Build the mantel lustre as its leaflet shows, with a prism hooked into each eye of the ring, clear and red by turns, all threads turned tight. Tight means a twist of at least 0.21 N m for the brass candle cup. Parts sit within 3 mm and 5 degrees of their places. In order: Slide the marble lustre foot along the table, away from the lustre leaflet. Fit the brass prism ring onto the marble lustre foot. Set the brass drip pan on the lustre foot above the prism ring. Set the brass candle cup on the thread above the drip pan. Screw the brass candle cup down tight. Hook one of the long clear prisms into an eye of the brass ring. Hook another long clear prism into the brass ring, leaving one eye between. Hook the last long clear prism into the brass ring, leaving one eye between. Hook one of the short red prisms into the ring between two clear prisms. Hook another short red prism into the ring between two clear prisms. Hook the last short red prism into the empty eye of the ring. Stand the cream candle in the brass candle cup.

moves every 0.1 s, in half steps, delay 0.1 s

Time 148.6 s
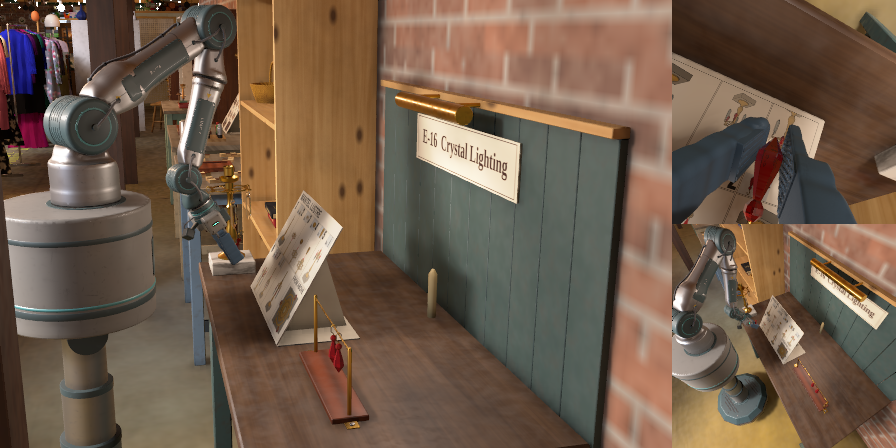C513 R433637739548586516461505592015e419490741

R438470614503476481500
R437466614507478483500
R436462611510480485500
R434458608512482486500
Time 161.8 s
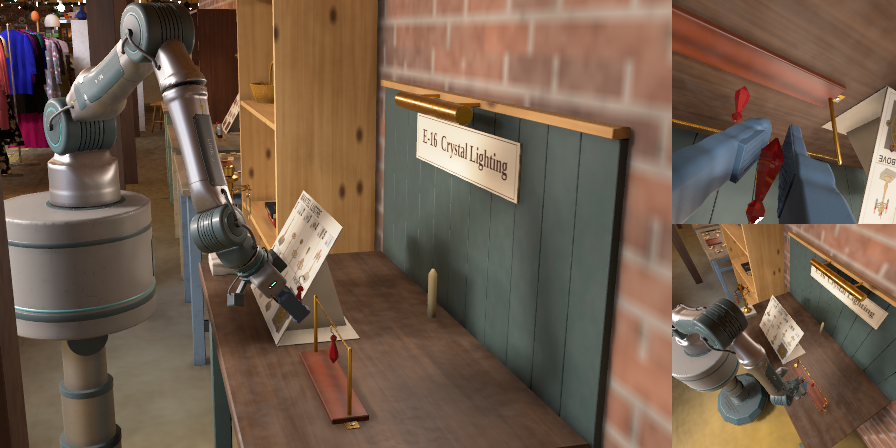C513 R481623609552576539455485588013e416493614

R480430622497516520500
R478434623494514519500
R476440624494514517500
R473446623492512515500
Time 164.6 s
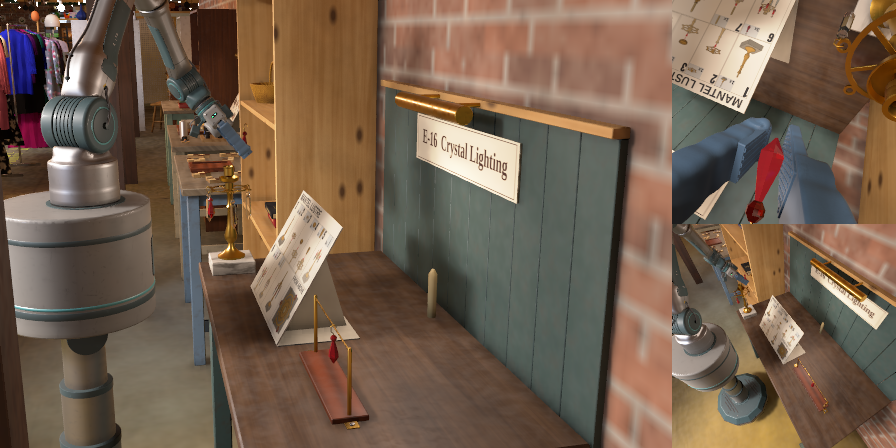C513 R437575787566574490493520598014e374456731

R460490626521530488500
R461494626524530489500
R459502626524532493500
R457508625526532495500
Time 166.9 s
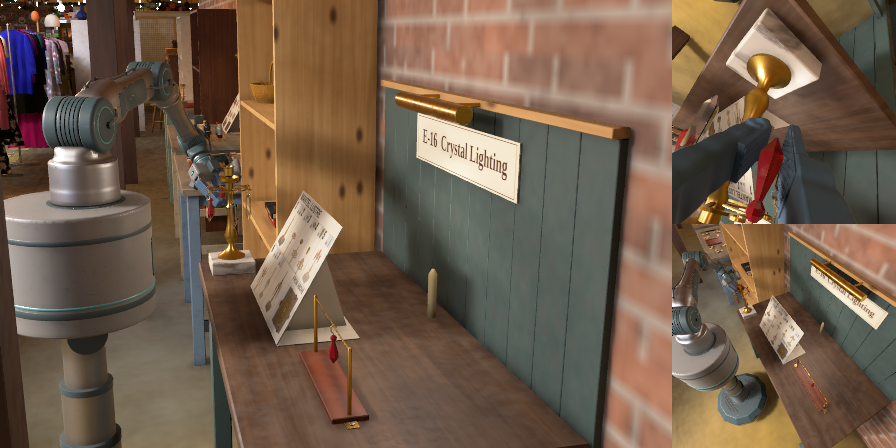C513 R417620823549567444573504568014e373525779

R500496494
hold
hold
R507498487
R514498480
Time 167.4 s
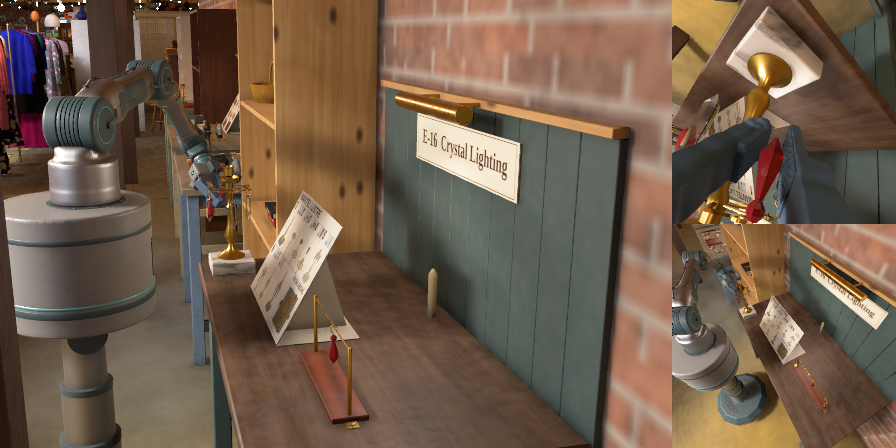C513 R417620822549567444573504568014e373524779

R519496473
R519496473
R513496473
R506496477
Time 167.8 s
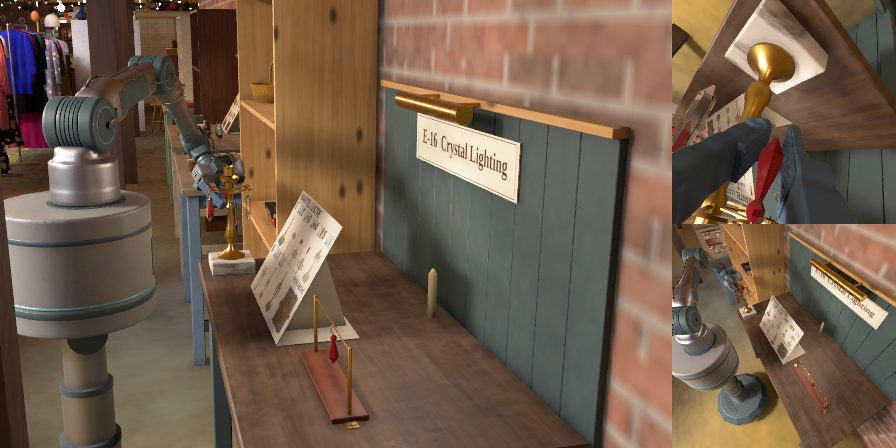C513 R421620818549567444573504568014e375521778

R502498482
R500502489
R500504494
R500506497
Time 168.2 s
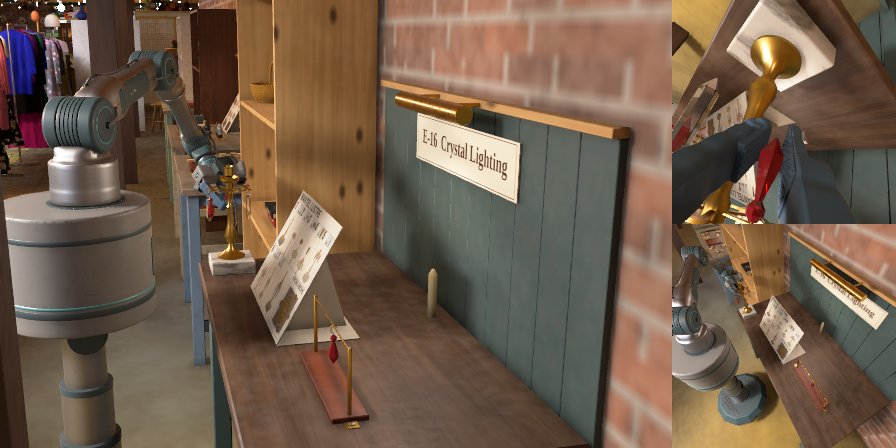C513 R422620815549567444573504568014e376518777

R500506497
R500506497
hold
hold
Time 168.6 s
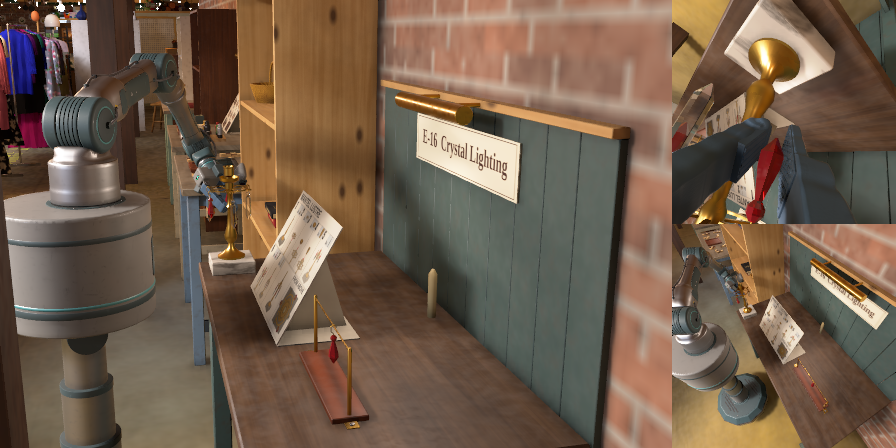C513 R422622815549567444573504568014e376520778

R497496497
hold
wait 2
R500498497500498500515
hold
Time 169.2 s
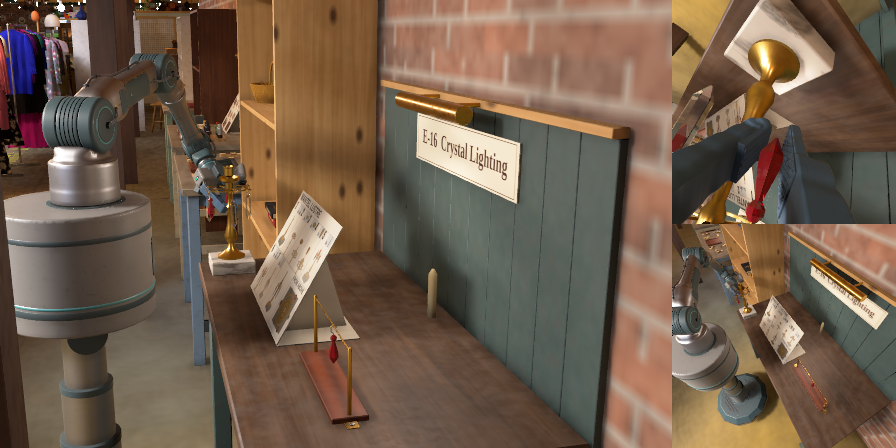C513 R422622815549567444573504568014e376520778

hold
hold
hold
hold
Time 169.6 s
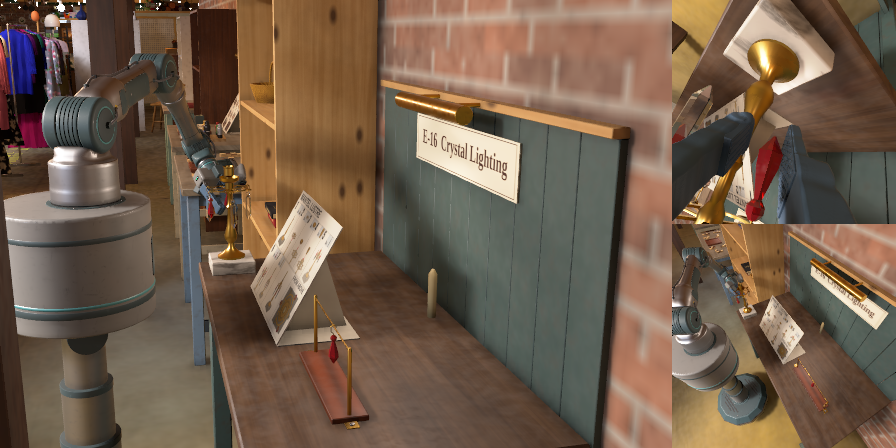C513 R422622815549567444573504569029e376520778

R500496497
R501496499
R503498500
R501498499
hold
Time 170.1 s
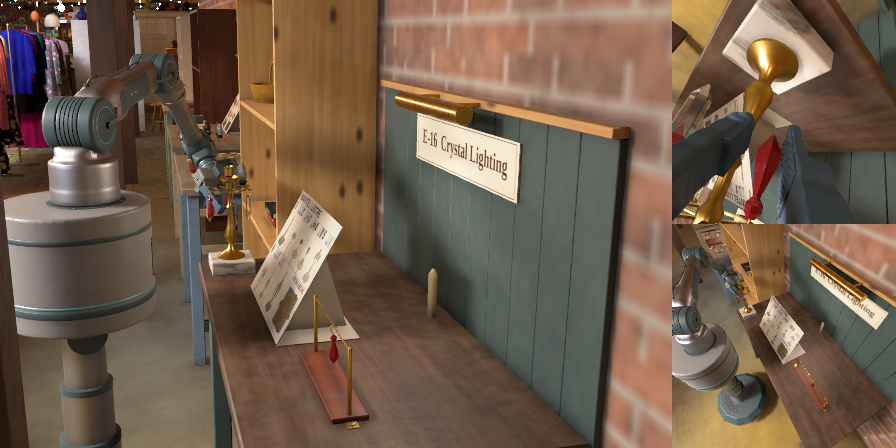C513 R423622815549567444573504569029e376520778

hold
hold
R483496517
R462494536
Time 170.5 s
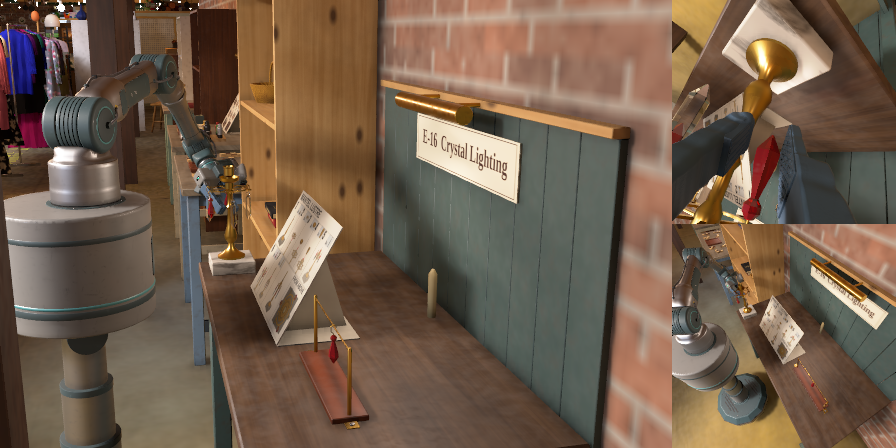C513 R423622816549567444573504569029e376520778

R434496552500498500500
R414502549497492503500
R399512510486476508500
R396518459472460514500
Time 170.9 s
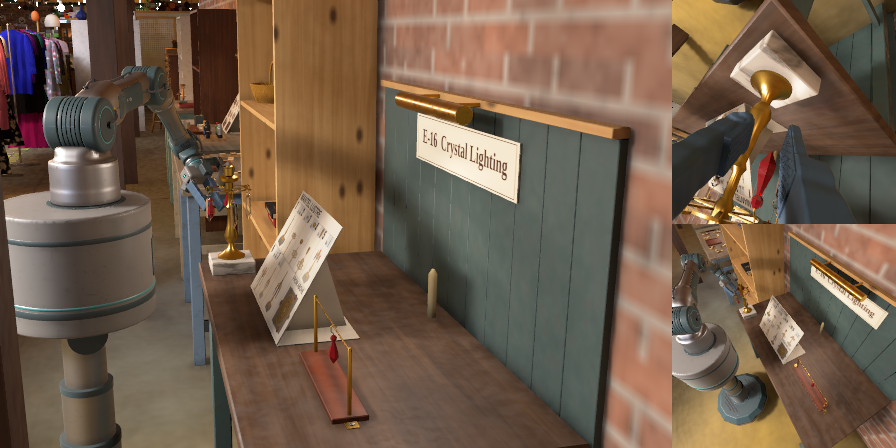C513 R408623826550567445570506571029e369528781

R416502417467456517500
R444476401469460518500
R475454392472464522500
R489442388474466523500
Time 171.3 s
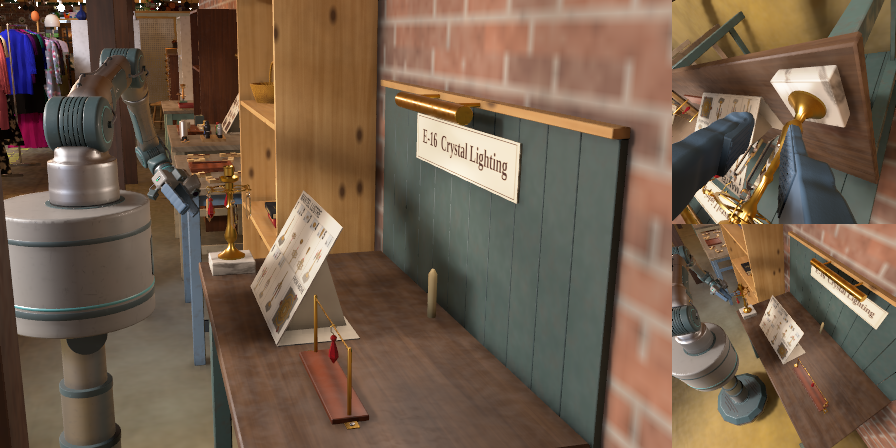C513 R393622810559561448544530585029e356516779

R499438382476468526500
R504442376475468529500
R516452371475470531500
R527464367478474532496
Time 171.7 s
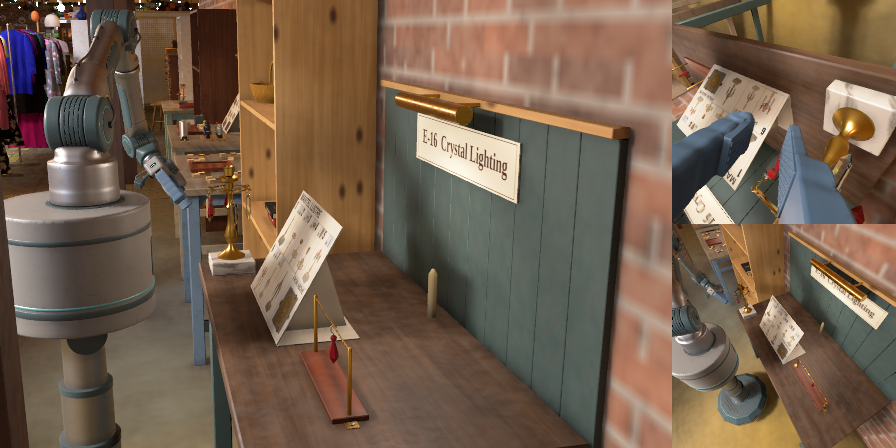C513 R393611786560563452514551585029e355492769

R538476365481478534500
R544484367482482536500
R550492369488488538500
R551498369492492540500
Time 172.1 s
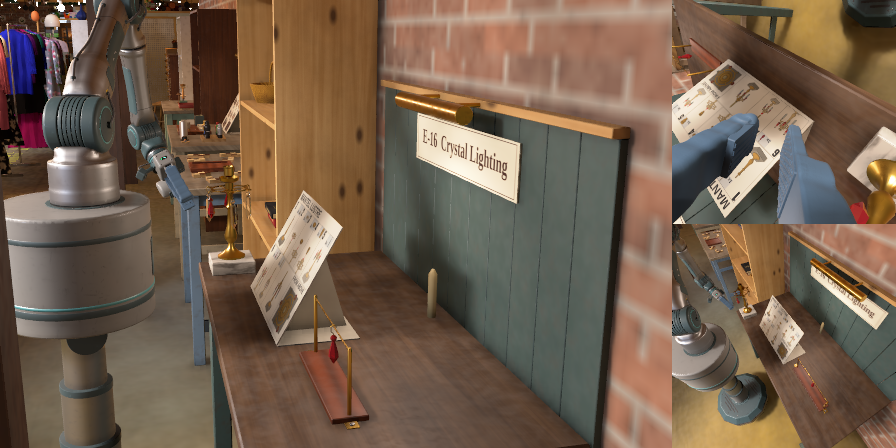C513 R401608760552571452487561578025e362475757

R555502371498498539500
R554506375504502538500
R553508381510508534500
R551510389514512531500
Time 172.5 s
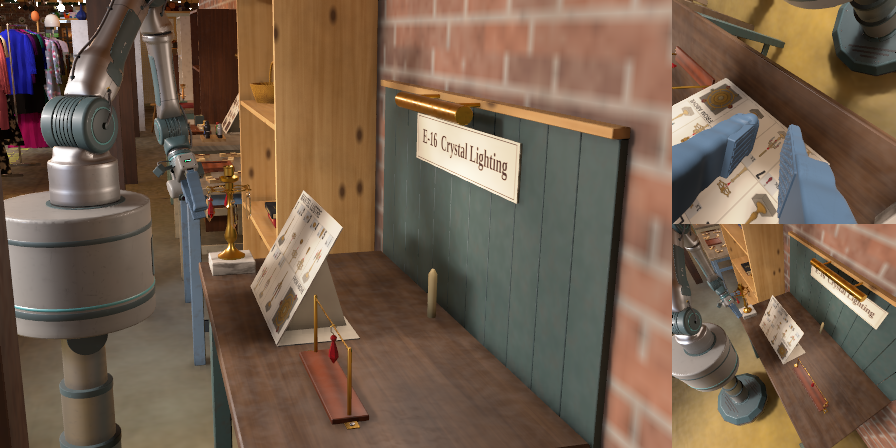C513 R413609734531583454469555578025e380465742

R549510397517514525500
R549510406520516519500
R547512409521518513500
R549512413523518508500
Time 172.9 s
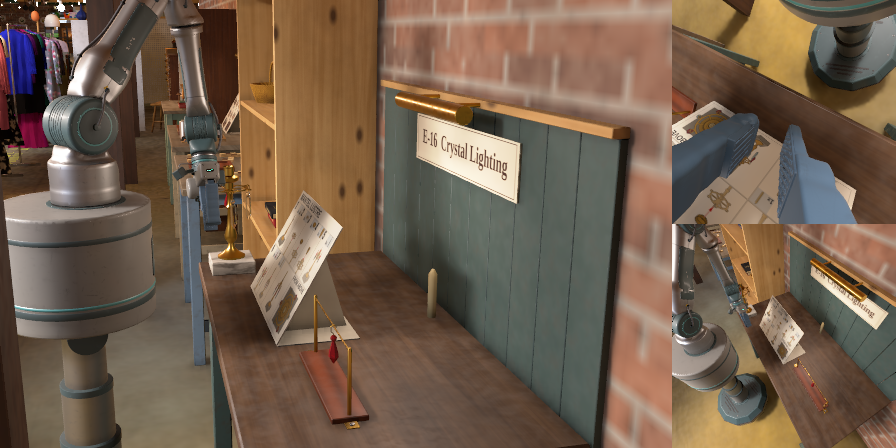C513 R423612714511592463470539587025e397460724

R548514412525518506500
R551514413526518504500
R551514410525520498500
R554514410524522495500
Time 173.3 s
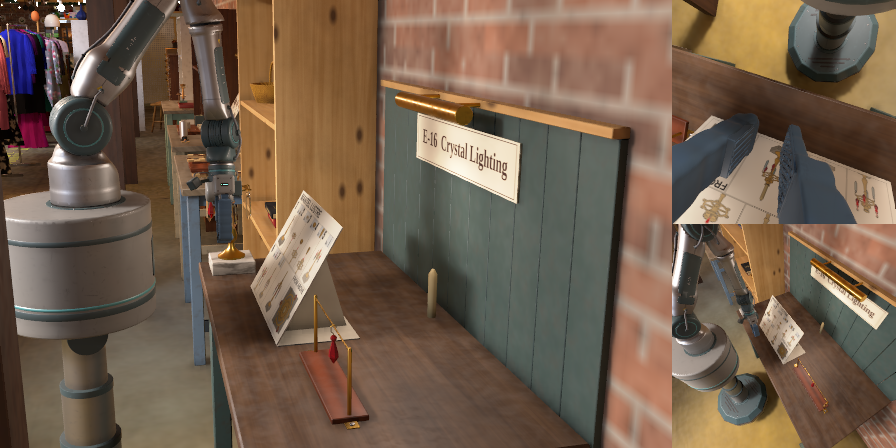C513 R433615696503598480480521596025e410460704

R557516405524520490500
R562518400524518485500
R565520393522516480500
R568520387520514478500
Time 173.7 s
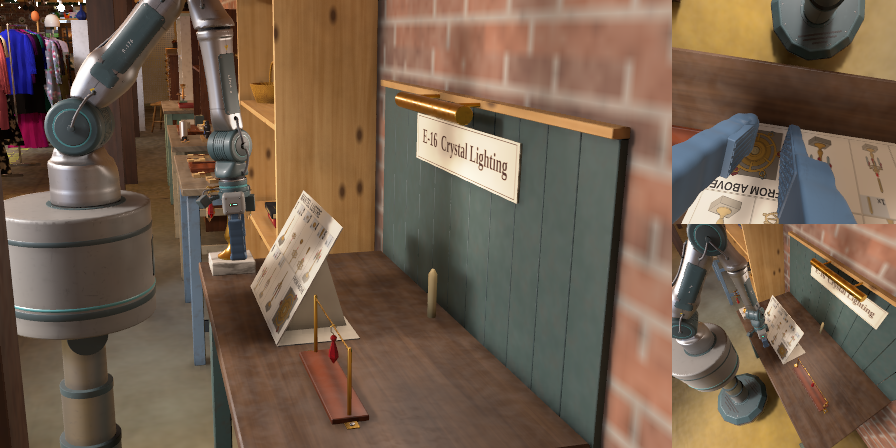C513 R445620676508600497494504600025e419462681

R570522384517510473500
R569524382513506470500
R569526380506502470500
R567528379504498468500
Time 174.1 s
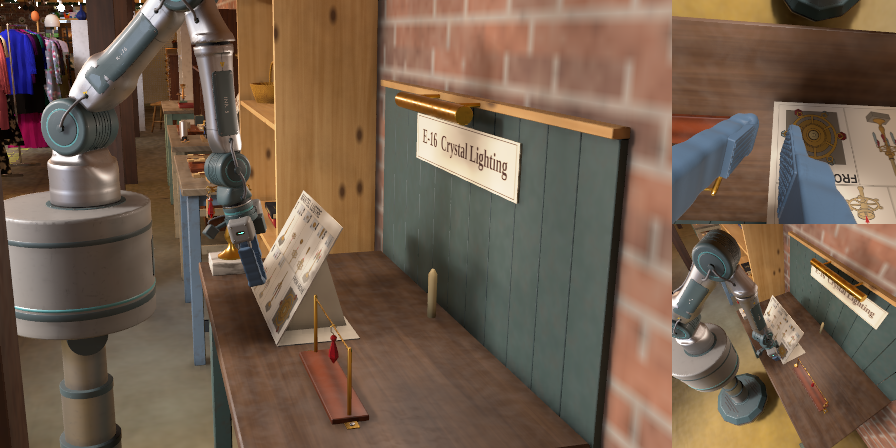C513 R459626652526596508499492600025e423470657

R565530379500496468500
R559534378498494468500
R556538380494494468500
R554540381491494468500
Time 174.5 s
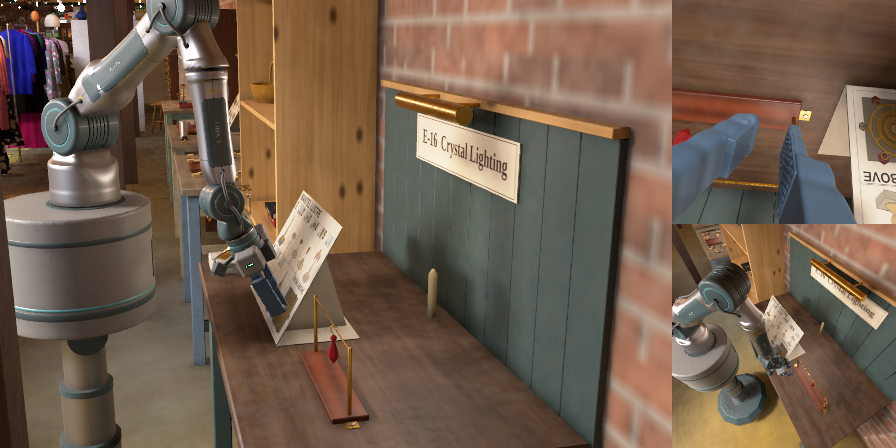C513 R471633627545589511493491599025e424481635

R550540390489494470500
R542538400487494475500
R530528424490496481500
R522518450491498487500
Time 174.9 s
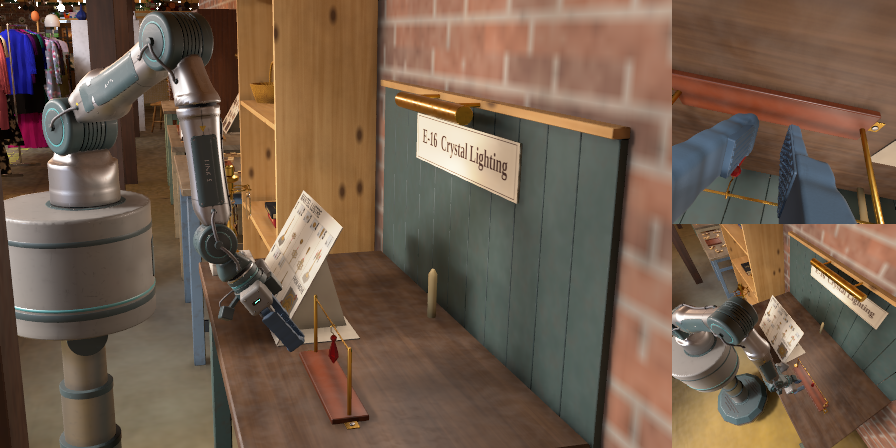C513 R481641605560580508488500599025e423497619

R509508477
R503502492
R500498500500502498500
hold
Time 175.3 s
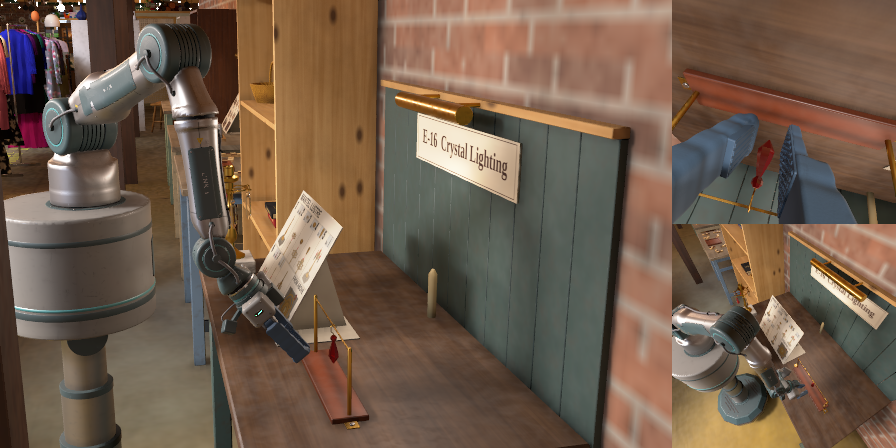C513 R483643600563577506487503599025e423502615

hold
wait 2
R495496503
R495496505
R495498505
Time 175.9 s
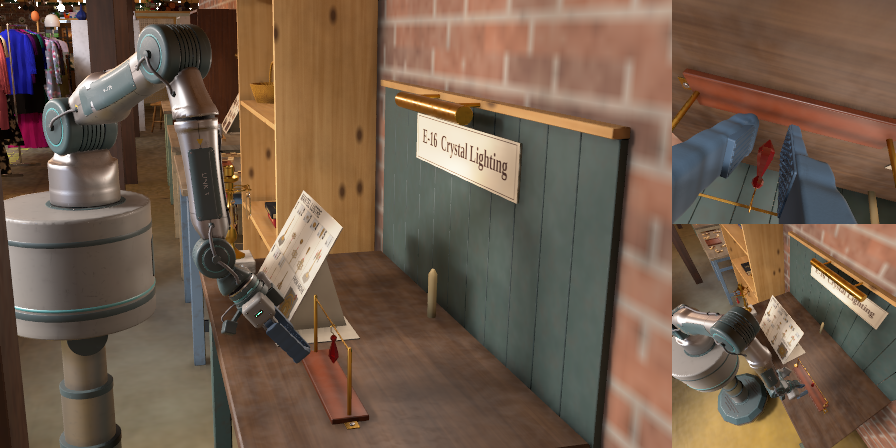C513 R483643601564577506488503599025e423502615

R497498504
hold
hold
R512506502
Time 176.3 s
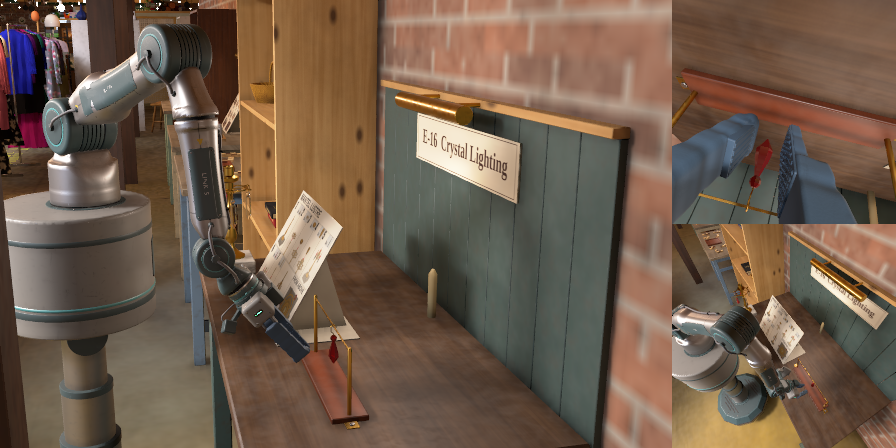C513 R483643601564577506488503599025e423502615

R530516504
R544524506
R548524505498500500500
R546516505
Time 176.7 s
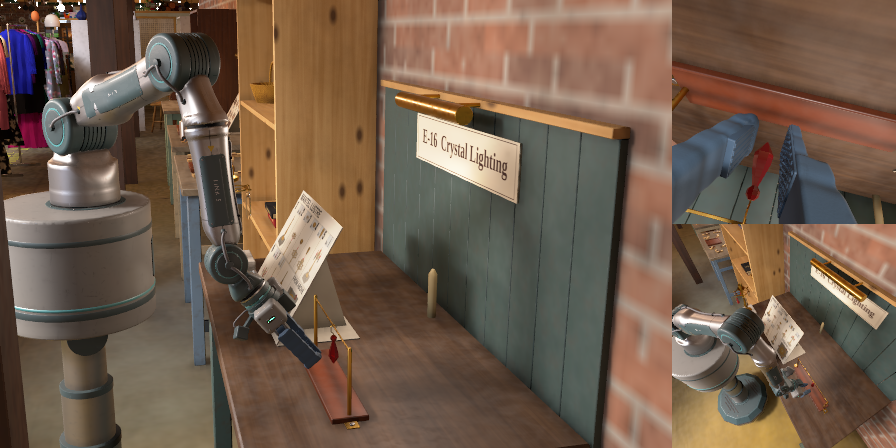C513 R490647602564577506487503599025e426506616

R540508506
R534502505
R528502504500500500485
R516500502
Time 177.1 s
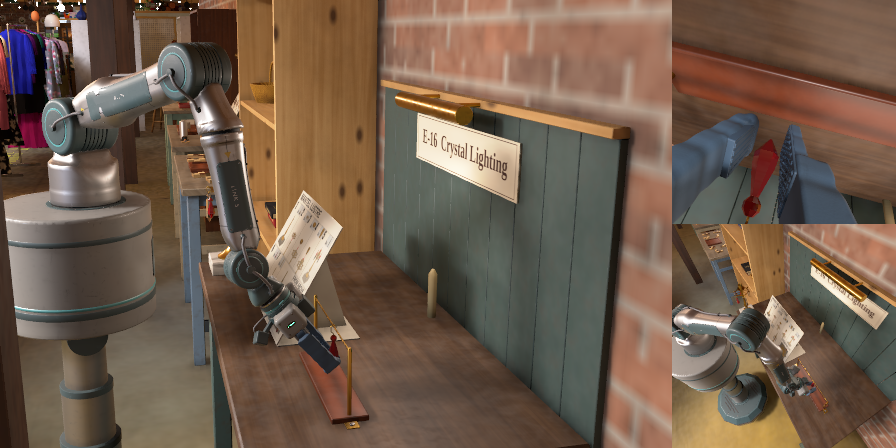C513 R498650603564577505488503599025e431510619

R504496499
R496496497
hold
hold
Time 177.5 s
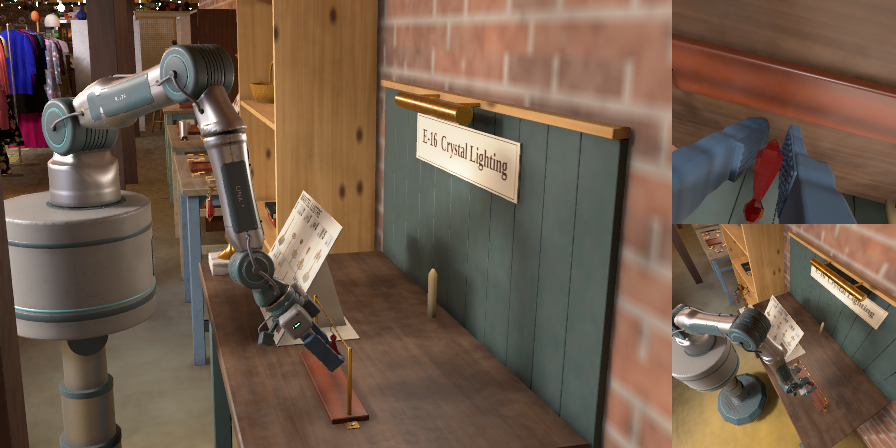C513 R500650602564577506487503599015e432511620

hold
R498490502
R496482501
R494480499
R492484499
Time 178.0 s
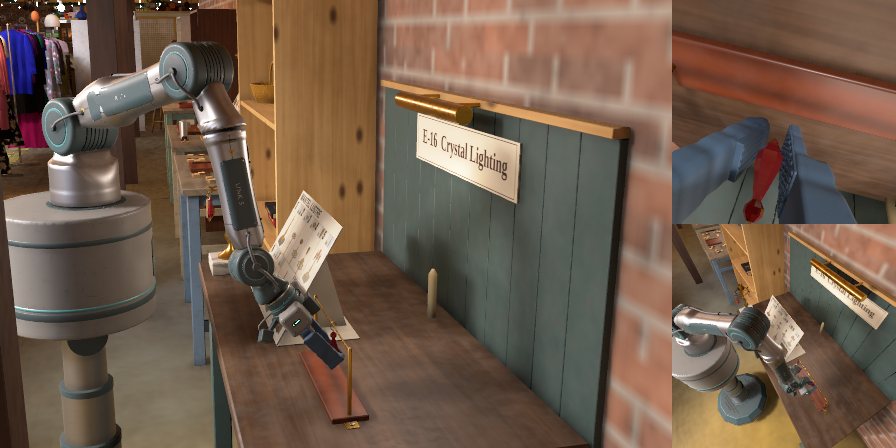C513 R500648602564577505487503599015e432510620

R486488500
R478488499
R462484496
R450480494500498498500
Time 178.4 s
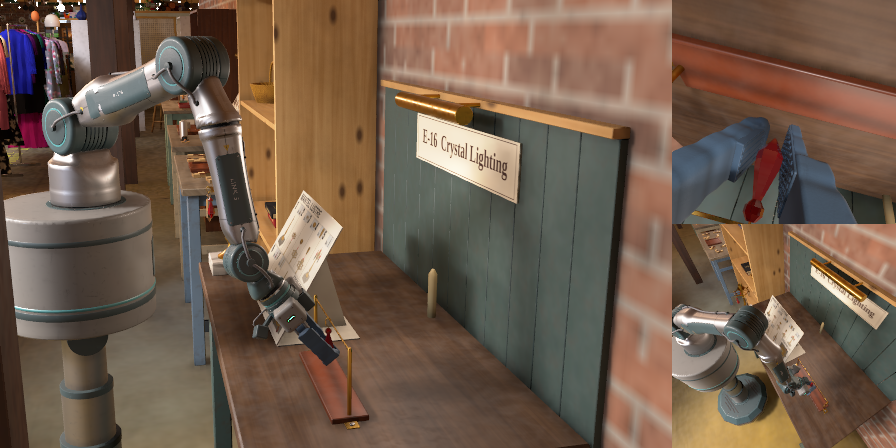C513 R497646602564577505487503599015e430508620

R434466496500492498500
R427450502500484500500
R435422525500478500500
R450400551502472500500
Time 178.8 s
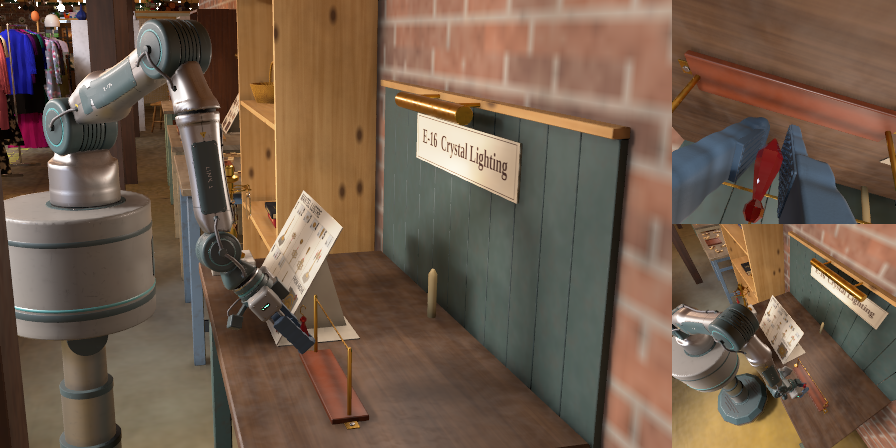C513 R484638601564576510480504598015e423500616

R468386568502468500500
R477386574502466501500
R481392585502464501500
R482400595502462501500
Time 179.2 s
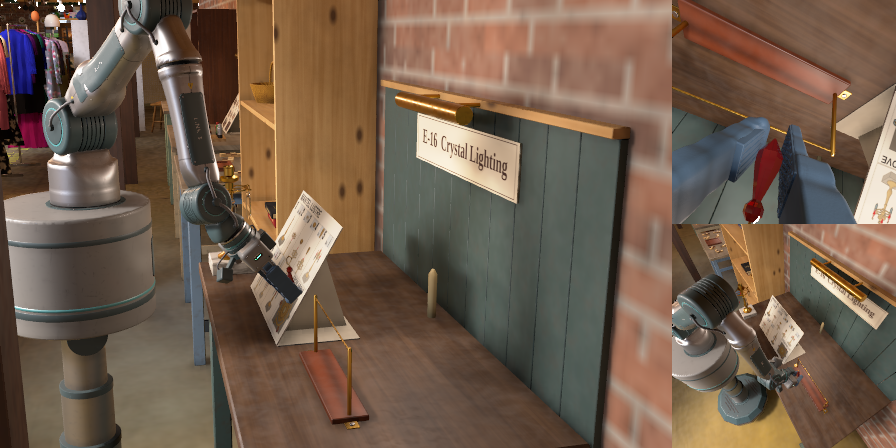C513 R477616615560576523460504592015e414481623

R484416609500460500500
R489428619500458500500
R491442628502458501500
R492450630502456501500
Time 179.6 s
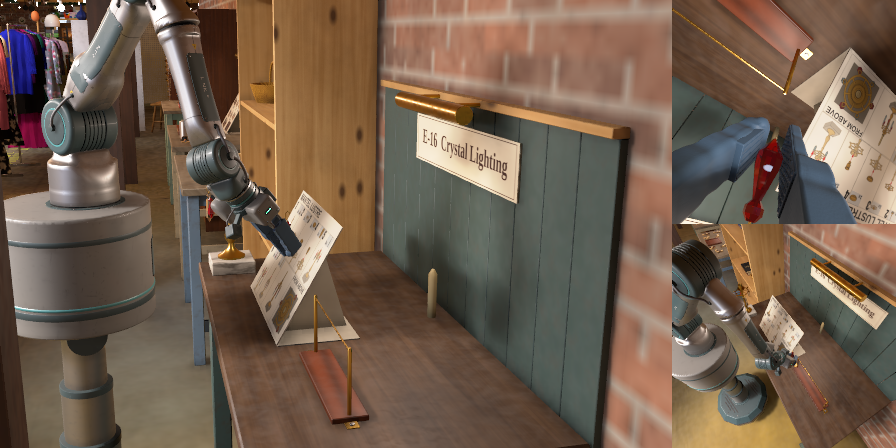C513 R475600637552577538437505577015e408467637

R491458635503456500500
R493462634503454500500
R493466637502454499500
R494470636502454499500
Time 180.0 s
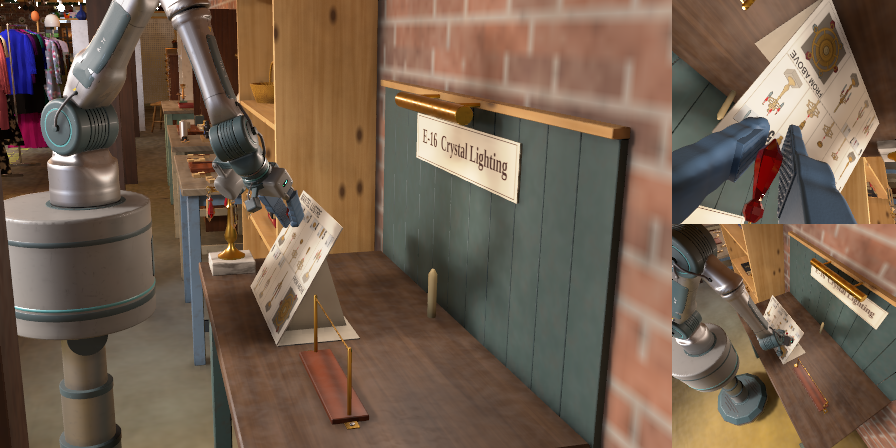C513 R474592664537577552416504554015e408460651

R494474638502452499500
R494476637502452499500
R493478636502452499500
R494480636502452499500
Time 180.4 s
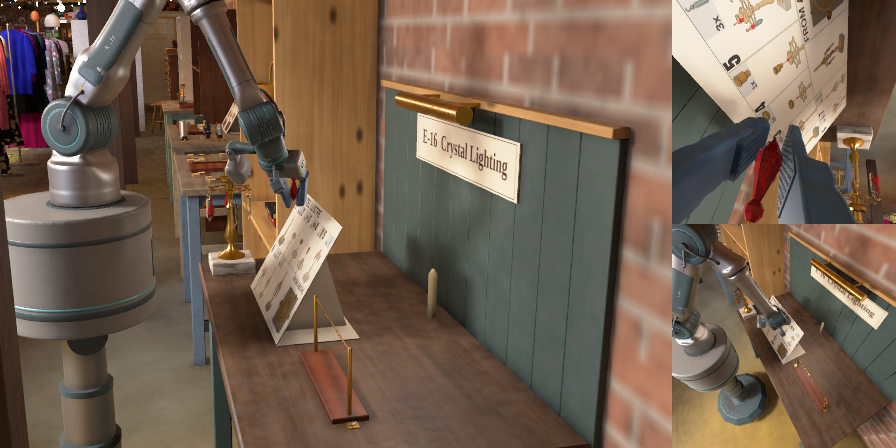C513 R473588691519577561403504524015e411458664

R495482635502452500500
R496484635502452500500
R495486636502454500500
R493490636502454500500
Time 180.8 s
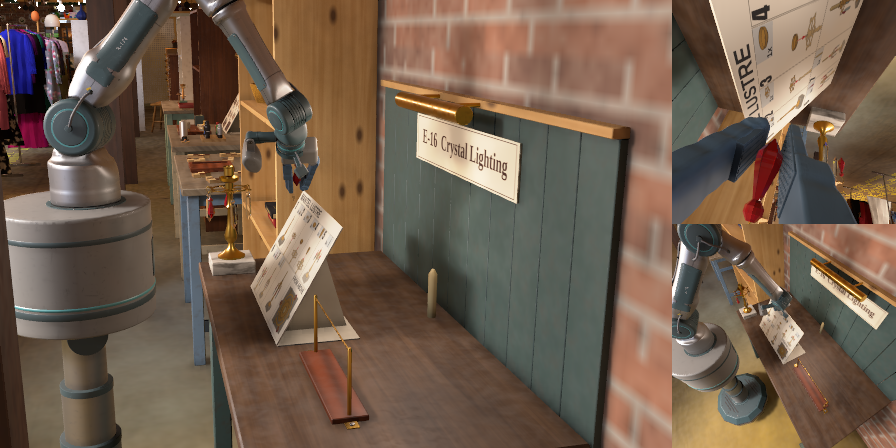C513 R473585719497577564400504491015e415460677

R492492637502454498500
R491494636502454499500
R488496635503456499500
R486500633501458498500
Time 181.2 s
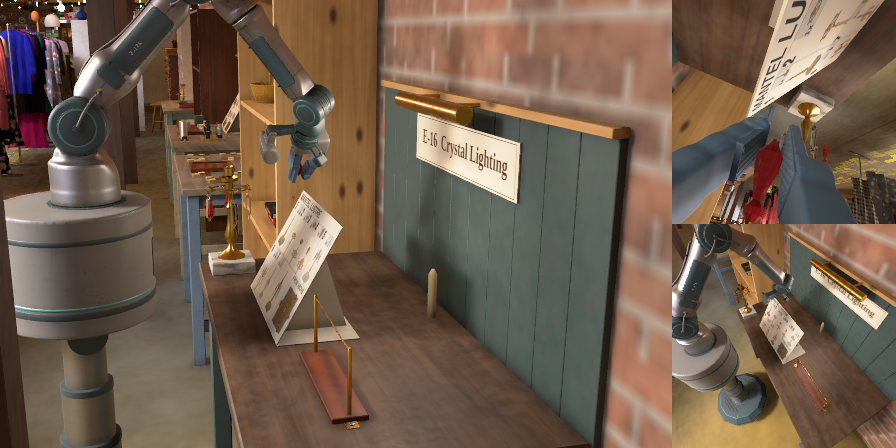C513 R471584746477577559409504459015e421465692

R482506633501458498500
R476512632503458499500
R468524626502460501500
R461536617503464500500
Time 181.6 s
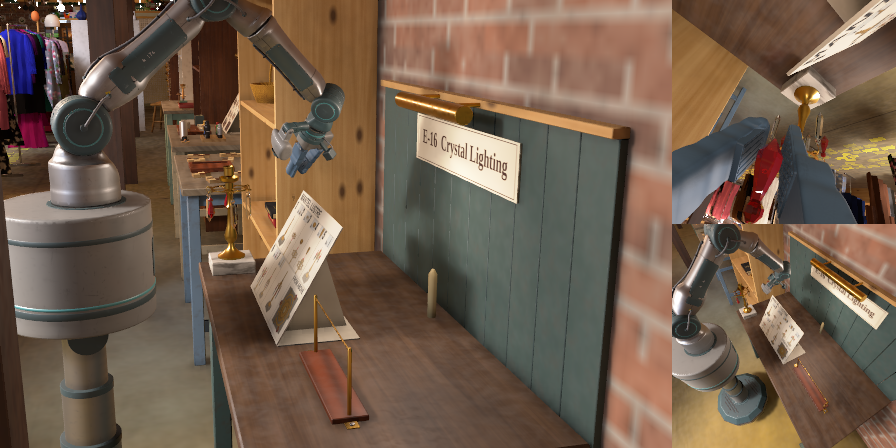C513 R468586773460577550425504434015e426474709

R447554603501466499500
R436570582502466499500
R424586546502468499500
R418594511503470501500
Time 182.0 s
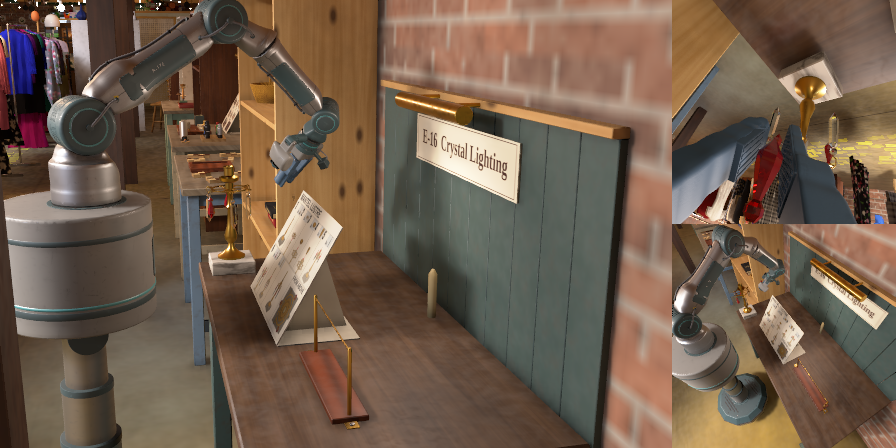C513 R457598792449577538444504417015e428486725

R423590483502474499500
R433578470500478500500
R451558470500484500500
R467538479500490500500
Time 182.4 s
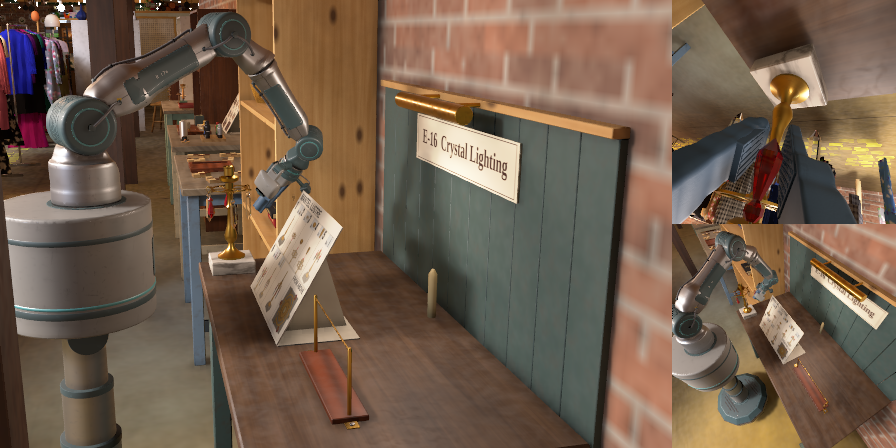C513 R442616790443577529460504409015e429494733

R483518489
R493504494
hold
hold
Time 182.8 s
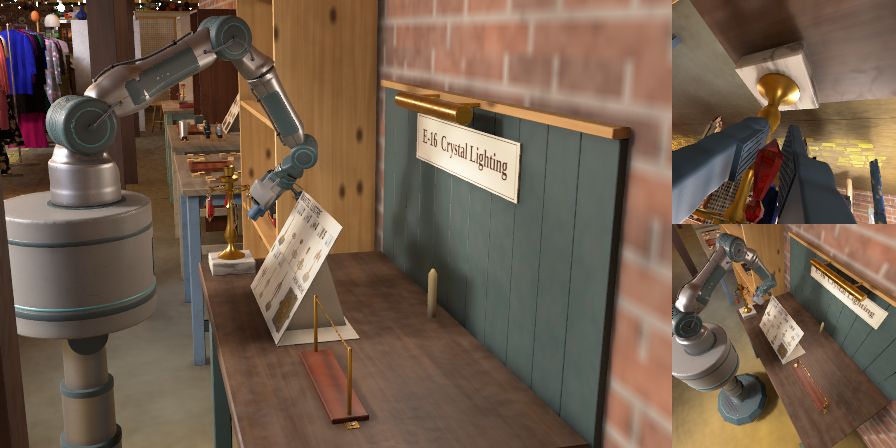C513 R439620788442577527463504407015e429496735

R499496498500498500500
hold
R495498504500500500500
R491498516
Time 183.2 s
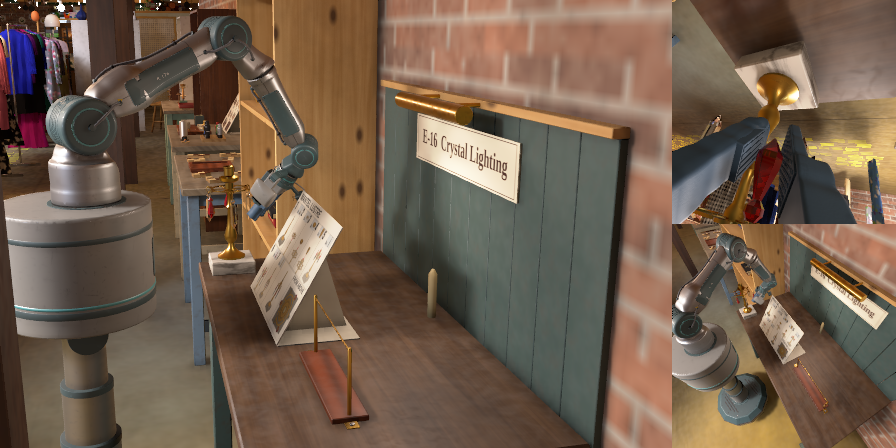C513 R439620788442577527463504407015e429496735

R486500526
R486500531497500499500
R484498525
R481496513
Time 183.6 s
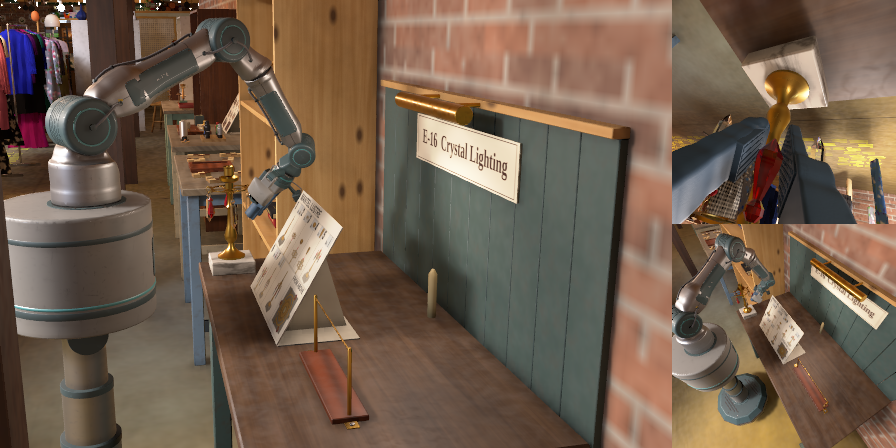C513 R437620794442577526463503407015e428497737

R482498504
R487500500
R494502500
R497506499
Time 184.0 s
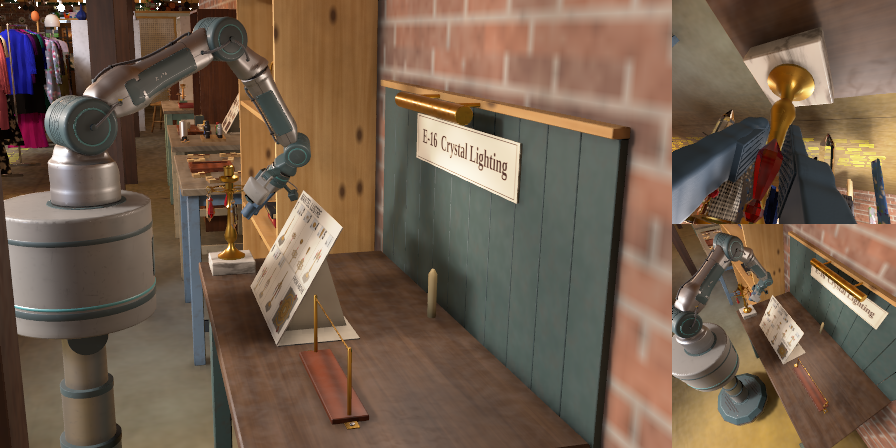C513 R434621795442577526463503407015e426497739

R499506498
R500506496
R500504496
hold
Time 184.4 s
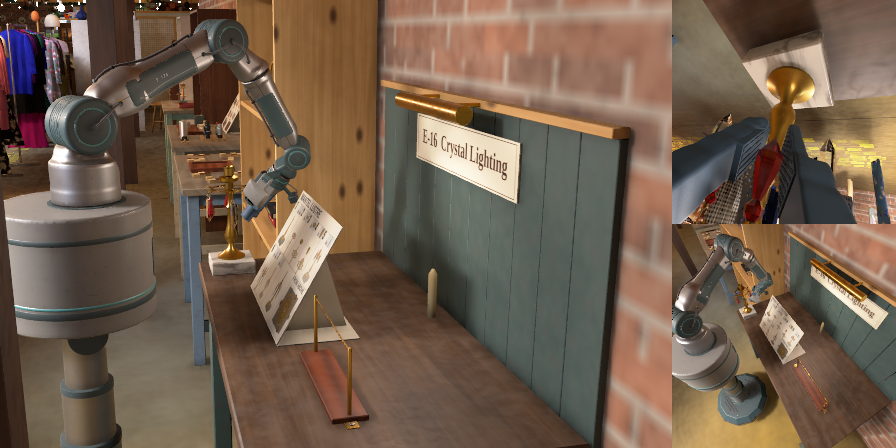C513 R434623795442577526463503407015e426498740

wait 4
R500498494
hold
hold
R499496496
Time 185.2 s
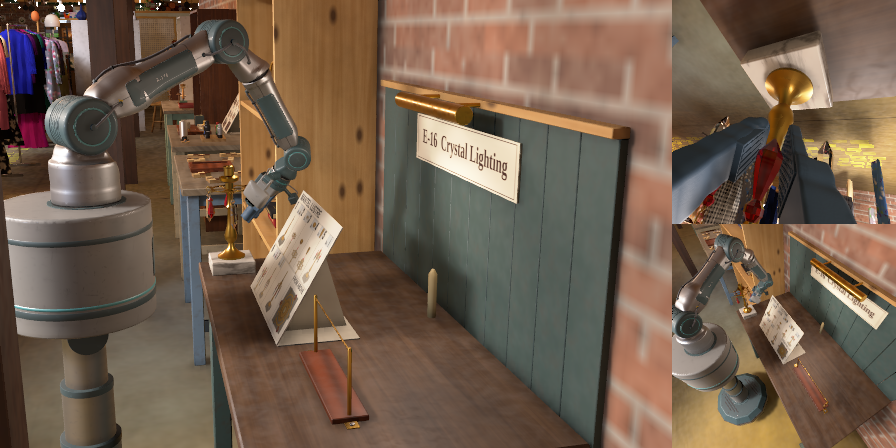C513 R434623795442577526463503407015e427499739

hold
R499496496500500500515
hold
hold
hold
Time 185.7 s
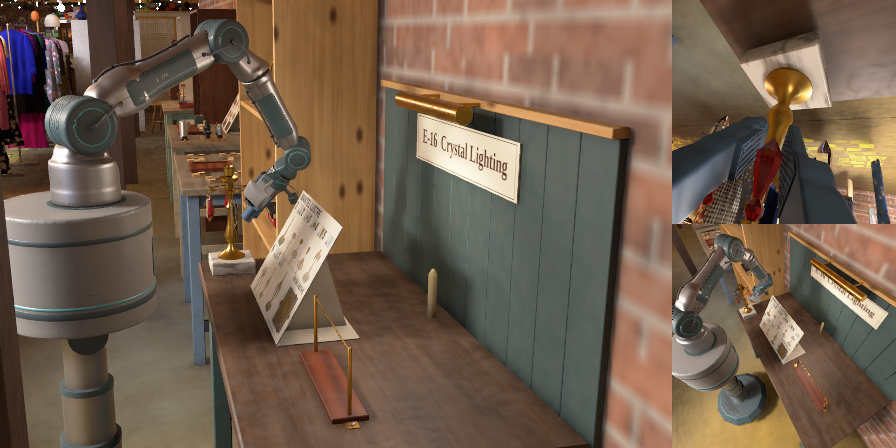C513 R434623794442577526463503407023e427498739

hold
R496498495
R495498493
hold
hold
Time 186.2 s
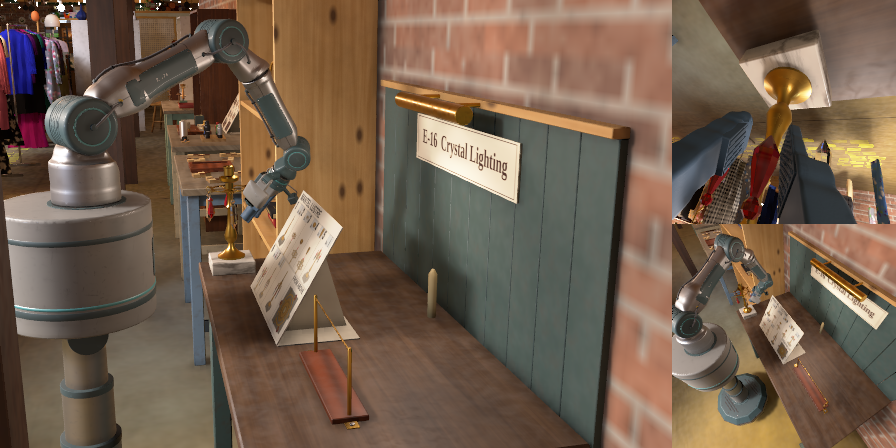C513 R434623794442577526463503407030e427498739

hold
R519490489499502496500
R541478478497502491500
R561454470495504487500
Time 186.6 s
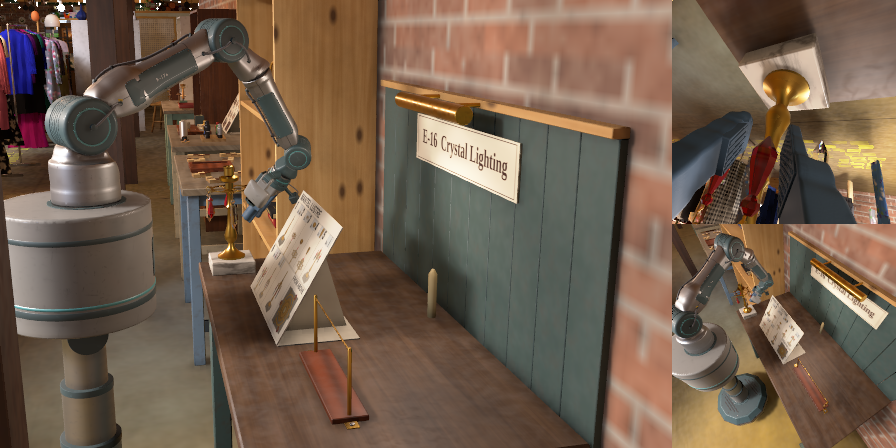C513 R436622793443578526462503408030e427498739

R568430470494506485500
R562404478496512491500
R552386485498518496500
R560386487499522498500
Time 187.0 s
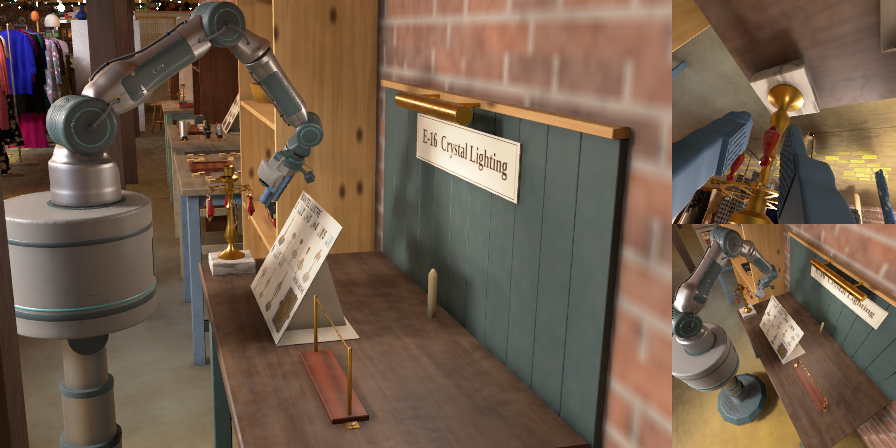C513 R449607788451583527456504410030e426488731

R575396480497524499500
R583412460498524501500
R582424438500526500506
R565438409500528500500
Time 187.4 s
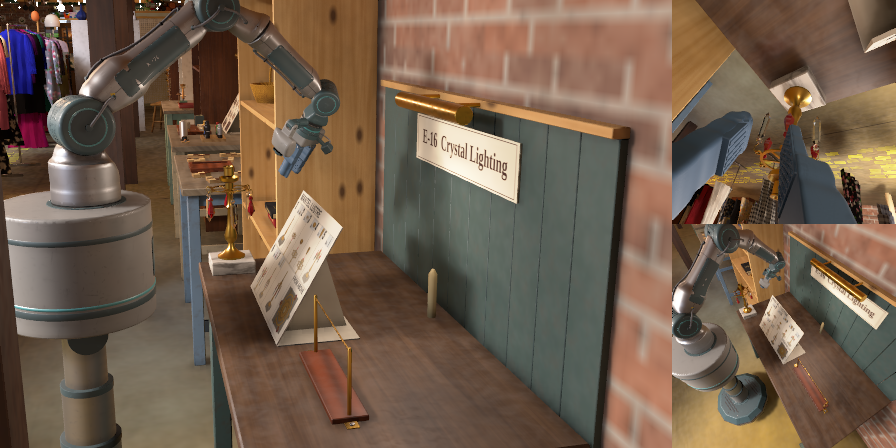C513 R465587783457584534442503419030e425479722

R547450391500530500500
R534462380498532501500
R527470375499532501500
R522478374497532500500
